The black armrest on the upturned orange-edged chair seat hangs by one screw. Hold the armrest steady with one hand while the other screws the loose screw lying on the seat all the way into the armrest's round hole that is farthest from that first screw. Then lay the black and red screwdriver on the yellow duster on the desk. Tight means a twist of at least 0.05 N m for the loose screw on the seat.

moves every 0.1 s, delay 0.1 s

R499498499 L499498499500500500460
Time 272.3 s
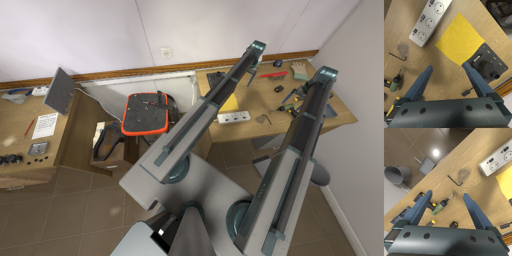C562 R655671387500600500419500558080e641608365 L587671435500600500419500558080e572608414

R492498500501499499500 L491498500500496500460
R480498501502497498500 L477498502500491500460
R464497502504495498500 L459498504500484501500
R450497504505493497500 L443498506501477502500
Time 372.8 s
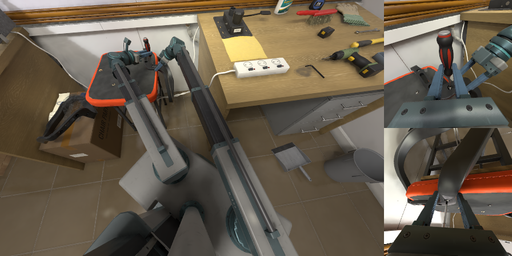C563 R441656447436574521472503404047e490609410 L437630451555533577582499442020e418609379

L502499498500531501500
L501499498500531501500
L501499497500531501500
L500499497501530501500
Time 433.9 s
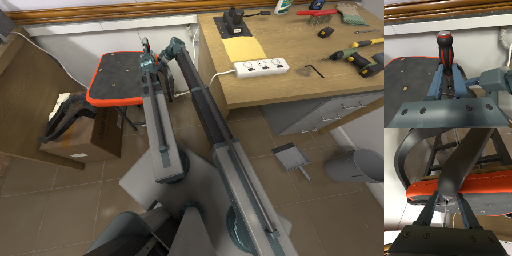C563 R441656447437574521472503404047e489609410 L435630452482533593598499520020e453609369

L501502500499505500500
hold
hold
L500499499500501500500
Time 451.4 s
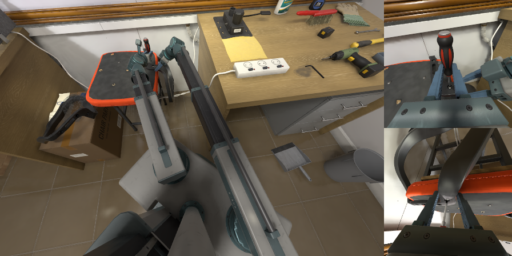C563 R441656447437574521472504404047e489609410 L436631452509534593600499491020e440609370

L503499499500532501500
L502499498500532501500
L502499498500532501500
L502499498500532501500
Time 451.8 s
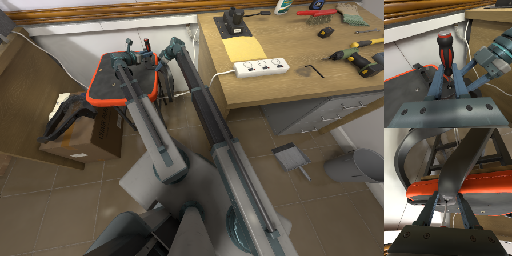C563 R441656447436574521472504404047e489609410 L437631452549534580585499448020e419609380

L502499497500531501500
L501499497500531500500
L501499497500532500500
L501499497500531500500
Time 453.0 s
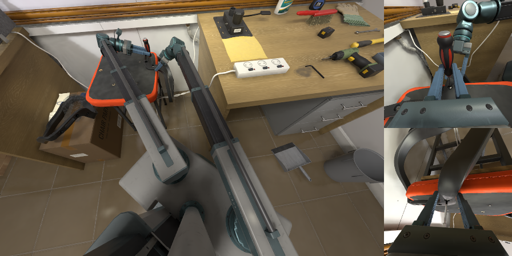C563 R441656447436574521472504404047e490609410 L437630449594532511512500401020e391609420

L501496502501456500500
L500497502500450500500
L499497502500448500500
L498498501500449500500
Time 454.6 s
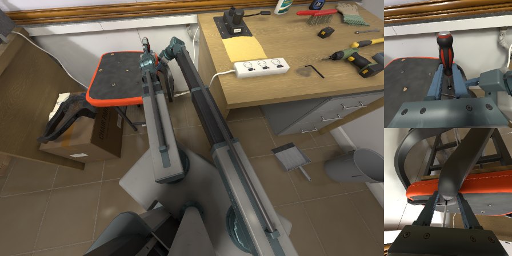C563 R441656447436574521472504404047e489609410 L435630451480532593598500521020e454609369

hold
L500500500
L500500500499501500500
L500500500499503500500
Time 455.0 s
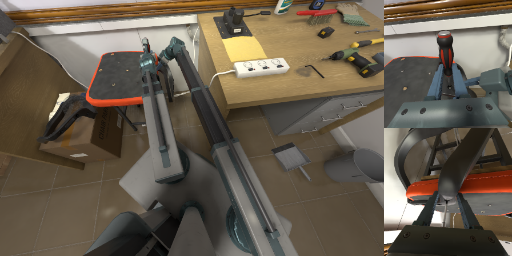C563 R441656447436574521472504404047e489609410 L435631452480533592598500521020e454609370

L501501500499506499500
L501501500499508499500
hold
L501501500499502500500
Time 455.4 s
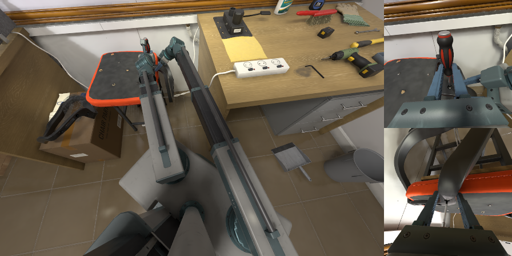C563 R441656447437574521472504404047e489609410 L435631452488534593599499513020e450609369

hold
hold
L500501500499498500500
L500501500499495500500
L500501499499494500500
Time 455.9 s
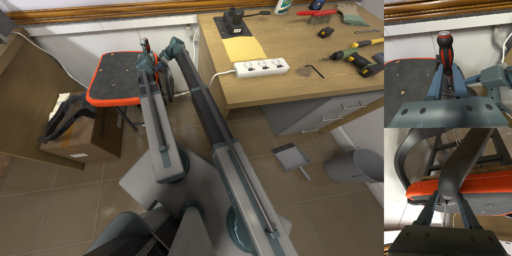C563 R441656447437574521472504404047e489609410 L435631452486534593599500515020e452609370

L500500499500494500500
L500499499500498500500
L501499499500503500500
hold
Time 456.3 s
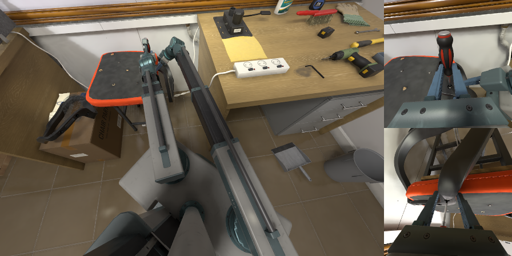C563 R441656447436574521472504404047e489609410 L435631452482534592598500520020e453609370

hold
L500499499500501500500
hold
hold
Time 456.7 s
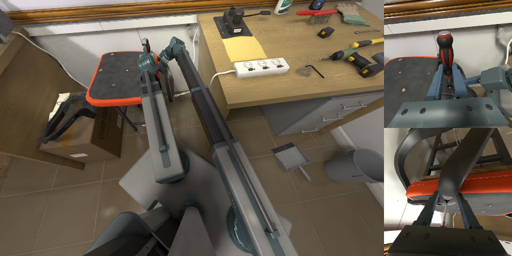C563 R441656447436574521472504404047e489609410 L435631452484534593598500517020e452609370

L501500500499503500500
L501500500499507500500
L501500500499511500500
L502500500499515500500
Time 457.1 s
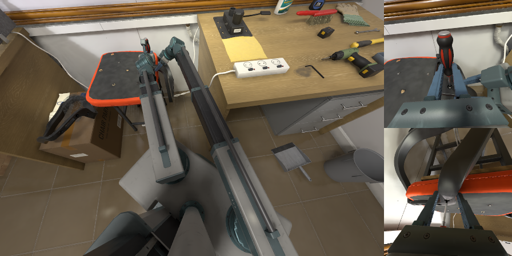C563 R441656447437574521472504404047e489609410 L435631452490535593599499510020e448609370

L502500500499520500500
L503500500499524501500
L503500499500528501500
L503499499500529501500
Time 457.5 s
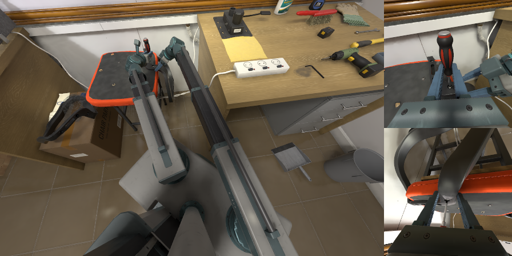C563 R441656447437574521472504404047e489609410 L436631452515535593599499485020e437609371

L503499499500530501500
L503499499500530501500
L502499498500530501500
L502499498500531501500
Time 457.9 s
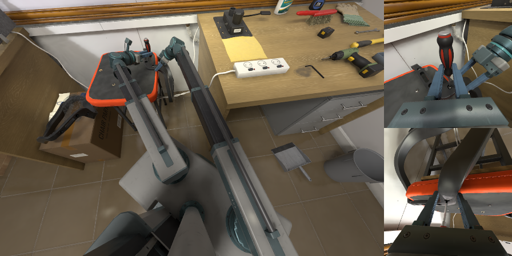C563 R441656447437574521472504404047e489609410 L437631451552535578583499445020e417609381

L502499498500530501500
L502499497500530500500
L501498497501530501500
L501498497501530500500
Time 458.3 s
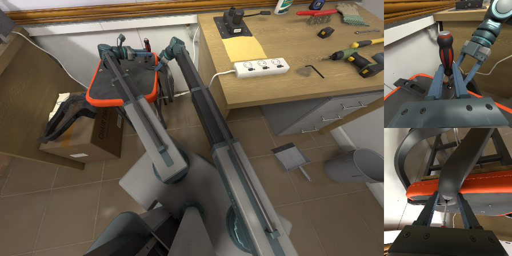C563 R441656447436574521472504404047e489609410 L437631451581534548551499414020e400609399

L501498497500526500500
L500498498500522500500
L500498498501513500500
L500497499
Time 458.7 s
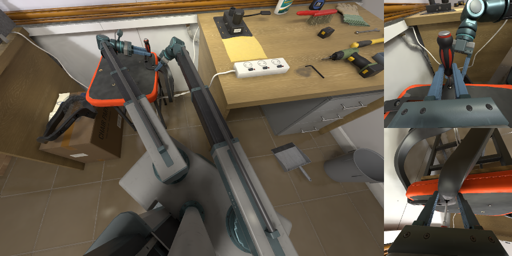C563 R441656447436574521472504404047e490609410 L438631450593534513514500401020e392609419

L499494499501500498500
L498492499500497497500
L498493500500483498500
L499495501501467499500
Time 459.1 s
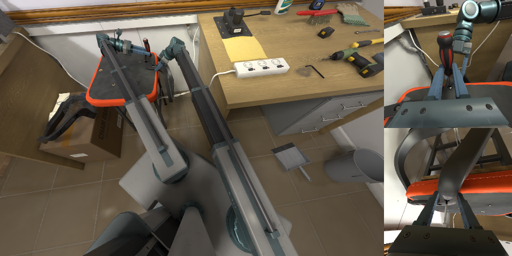C563 R441656447436574521472504404047e490609410 L437630450594532514515500401020e392609416

L501496502501456499500
L500497502500450499500
L499497502500448500500
L498498501500449500500
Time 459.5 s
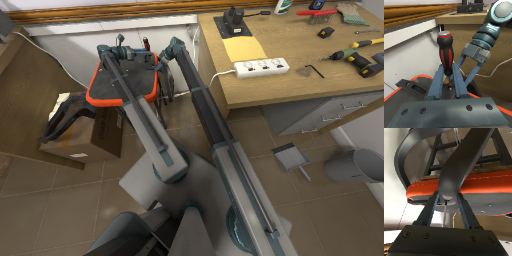C563 R441656447436574521472504404047e490609410 L437630451572532562565499424020e405609391

L497498501500452500500
L497499499500455500500
L498497498501463501500
L498496499501473501500
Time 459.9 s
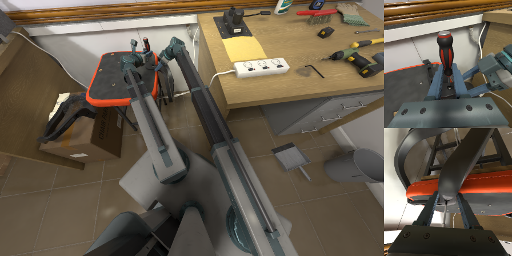C563 R441656447436574521472504404047e489609410 L436630451515533593599499484020e437609370

L499497500501481500500
L500498500500485500500
L500499500500489500500
hold
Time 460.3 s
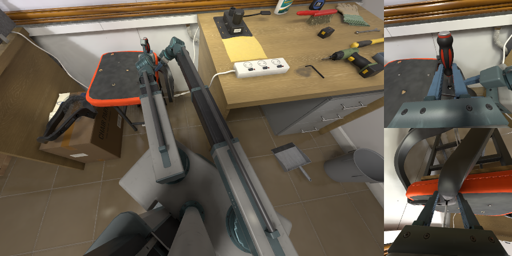C563 R441656447436574521472504404047e489609410 L435630451484532593599500517020e452609369

L500498499
hold
hold
L500499500
L500500500499499500500
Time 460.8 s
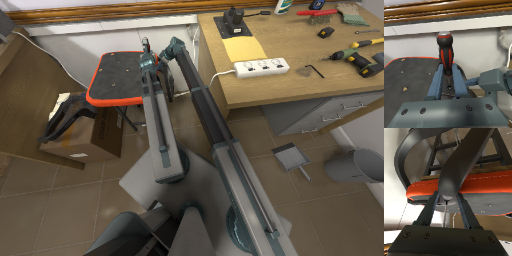C563 R441656447436574521472504404047e489609410 L435630451480532593598500521020e454609369

L500501500499500500500
hold
L500500500499503500500
L500500500499504500500
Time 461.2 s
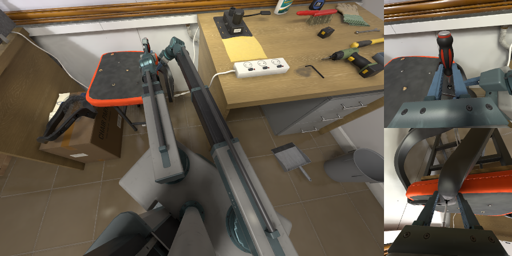C563 R441656447436574521472504404047e489609410 L435631452480533592598500521020e454609370

L500501500499501500500
L500500500499497500500
L500499499500500500500
L501499499500504500500
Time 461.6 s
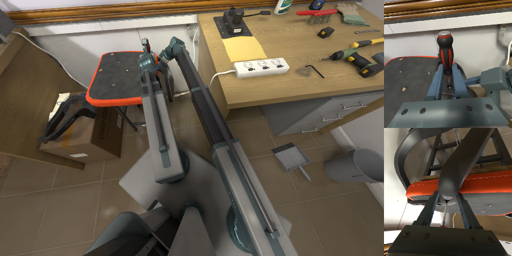C563 R441656447436574521472504404047e489609410 L435631452481534592598500520020e454609370

L501499499500504500500
hold
hold
hold
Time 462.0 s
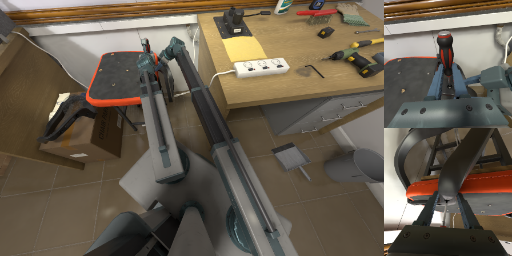C563 R441656447436574521472504404047e489609410 L435631452485534593599500516020e452609370

L500499500500504500500
L501500500500509500500
L501500500499514500500
L502500499499519500500
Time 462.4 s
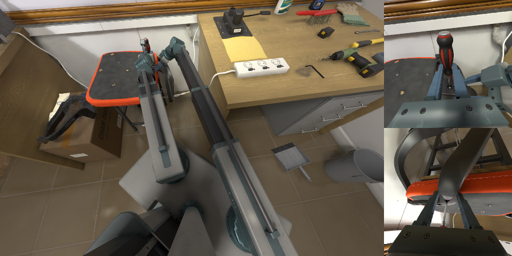C563 R441656447437574521472504404047e489609410 L435631452493535594600500507020e446609370

L503500499499525500500
L503500499500530500500
L503499499500533501500
L503499499500534501500
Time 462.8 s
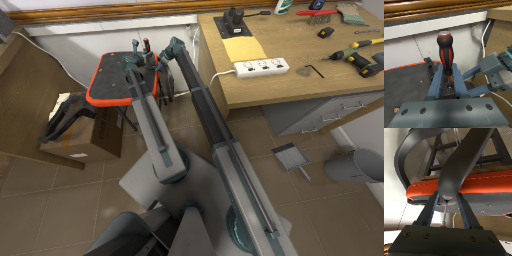C563 R441656447437574521472504404047e489609410 L436631452524535591597499475020e432609372

L503499498500533501500
L503499498500533500500
L503499498500533500500
L502498497501534501500
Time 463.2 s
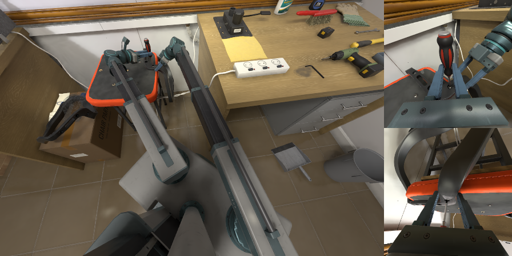C563 R441656447436574521472504404047e489609410 L437631451563535569574499433020e410609386

L502498496501533501500
L501498497500532500500
L501498497500530500500
L500498497500524500500
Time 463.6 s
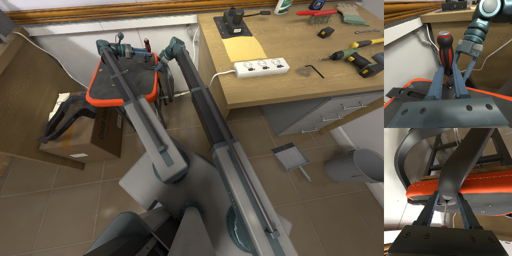C563 R441656447436574521472504404047e490609410 L438631450588534531533500406020e395609409

L500498498500514500500
L500497499
L499494499501500498500
L497491499501497497500
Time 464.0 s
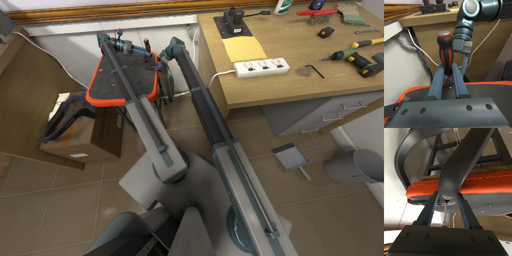C563 R441656447436574521472504404047e490609410 L438631450593534510511500401020e392609421

L498492500501484497500
L500495501500468499500
L501496501500456499500
L499497502500450500500
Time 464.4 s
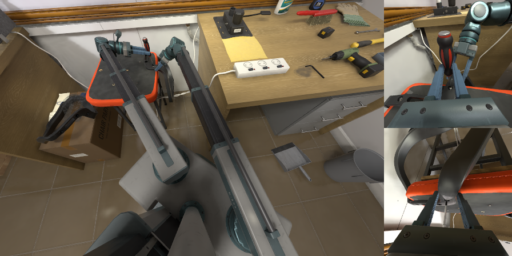C563 R441656447436574521472504404047e490609410 L437630450586531539541500409020e399609399

L499498502500448500500
L498498501500449500500
L497498500500452500500
L497499500500455500500
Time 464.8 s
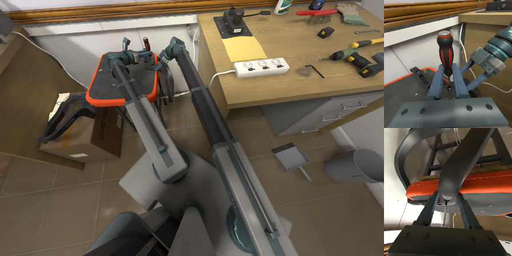C563 R441656447436574521472504404047e489609410 L437630451545532584588499453020e421609377

L498498499500463501500
L498496498501473501500
L499496499501480500500
L500498500500485500500
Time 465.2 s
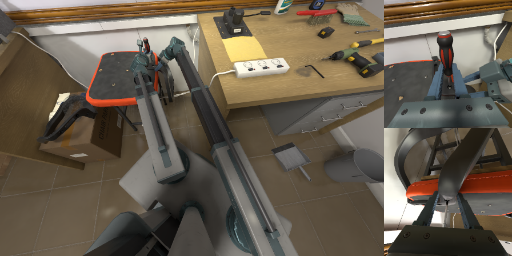C563 R441656447436574521472504404047e489609410 L435630451495532595600500505020e447609368

L500499501500489500500
hold
hold
hold
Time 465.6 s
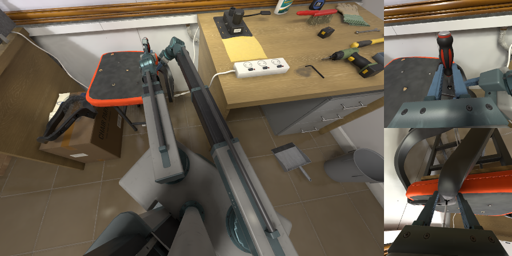C563 R441656447436574521472504404047e489609410 L435630451480532592598499521020e454609369

L500499499500500500500
L500500500499500500500
L500501500
L501500500499501500500
L501500500499503500500
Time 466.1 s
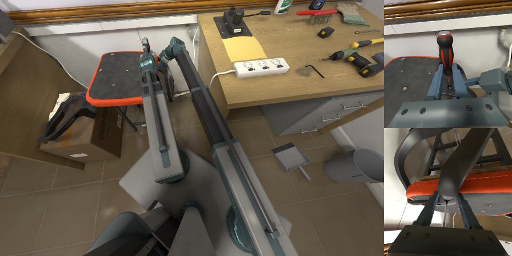C563 R441656447436574521472504404047e489609410 L435631452480533592598500521020e454609370

L500500500499504500500
L500500500500501500500
L500499499500497500500
L500499499500499500500
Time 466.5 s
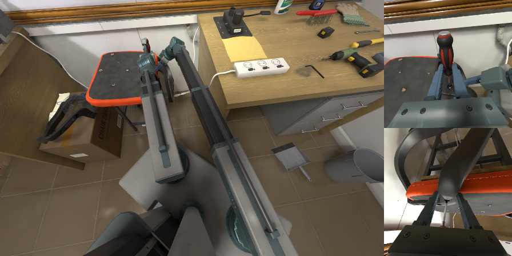C563 R441656447436574521472504404047e489609410 L435631452483535592598500518020e453609370

L501499499500504500500
L501499500500505500500
hold
hold
